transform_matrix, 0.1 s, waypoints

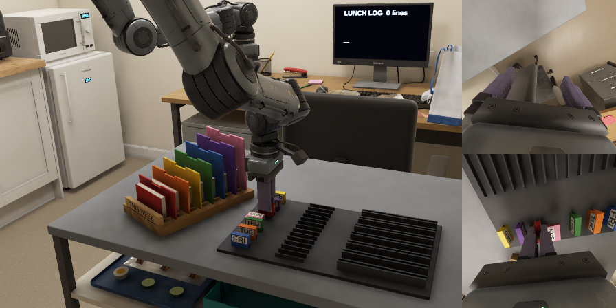R 364 -137 882, 0 0 -100, -78 -63 0, 11. L 555 350 1048, 0 0 -100, 0 100 0, 94. Base. Camera -128 -1056 1410, 38 85 -36, 91 -42 -4
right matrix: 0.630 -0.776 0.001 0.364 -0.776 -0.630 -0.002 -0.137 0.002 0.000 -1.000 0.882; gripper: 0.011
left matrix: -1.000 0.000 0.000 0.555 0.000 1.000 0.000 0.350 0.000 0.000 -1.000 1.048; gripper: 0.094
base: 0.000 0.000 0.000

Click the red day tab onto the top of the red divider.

right matrix: 0.620 -0.784 0.000 0.356 -0.784 -0.620 -0.001 -0.133 0.001 0.001 -1.000 0.919; gripper: 0.000
